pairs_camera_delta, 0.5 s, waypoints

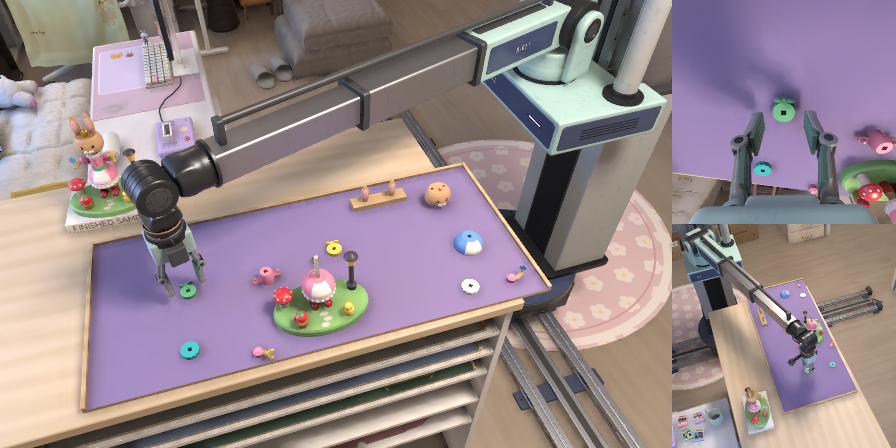R -280 104 1012, 4 70 71, 85 -40 35, 48. Base. Camera 1669, -4 -70 -71

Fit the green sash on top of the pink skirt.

position x=+1 y=+15 z=+15
